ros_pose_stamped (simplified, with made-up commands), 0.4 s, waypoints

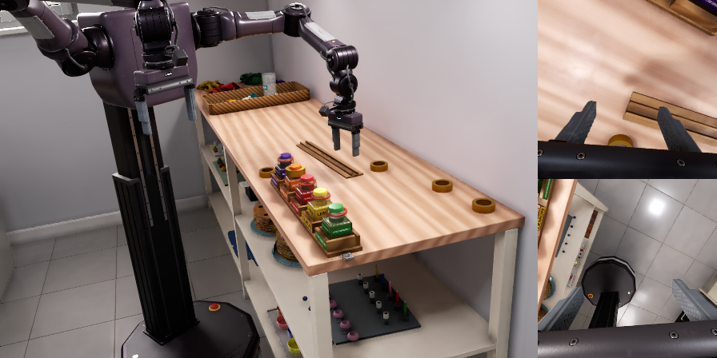R 463 -216 360, 0 0 -100, 0 -100 0, 110. L 462 408 106, 0 0 -100, -98 19 0, 76. Base. Camera 1423 -830 639, -68 63 -36, 71 70 -10
right_pose: {position: {x: 0.4634, y: -0.2159, z: 0.3603}, orientation: {x: 1.000, y: 0.000, z: 0.000, w: 0.001}}
right_gripper: {position: 0.1100}
left_pose: {position: {x: 0.4619, y: 0.4081, z: 0.1064}, orientation: {x: 0.637, y: -0.771, z: -0.001, w: 0.002}}
left_gripper: {position: 0.0758}
base: {forward: 0.0000, left: 0.0000, turn_left: 0.000}

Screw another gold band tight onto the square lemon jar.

right_pose: {position: {x: 0.4640, y: -0.2159, z: 0.3600}, orientation: {x: 1.000, y: 0.000, z: -0.001, w: 0.001}}
left_pose: {position: {x: 0.4855, y: 0.5162, z: 0.0710}, orientation: {x: 0.790, y: -0.613, z: 0.000, w: 0.002}}
base: {forward: 0.0000, left: -0.0001, turn_left: 0.000}
